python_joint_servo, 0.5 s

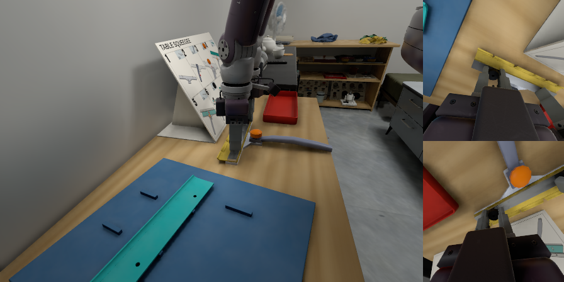R joints -1 49 34 79 0 17 -168, 456 -186 36, 0 0 -100, 19 98 0, 24. L joints -31 56 28 73 -1 23 56, 435 -37 36, 1 0 -100, 41 -91 0, 24. Torso joints 799. Base. Camera 261 425 314, 40 -78 -48, -90 -44 -4
right.servo_j([-0.010, 0.859, 0.602, 1.379, -0.004, 0.304, -2.939])
right.gripper.move(0.024)
left.servo_j([-0.545, 0.975, 0.488, 1.266, -0.011, 0.402, 0.977])
left.gripper.move(0.024)
torso.move(0.799)
base.move(0.000, 0.000, 0.000)

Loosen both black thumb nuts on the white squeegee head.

right.servo_j([-0.009, 0.860, 0.602, 1.379, 0.001, 0.306, -2.940])
right.gripper.move(0.039)
left.servo_j([-0.544, 0.975, 0.488, 1.266, -0.010, 0.404, 0.968])
left.gripper.move(0.039)
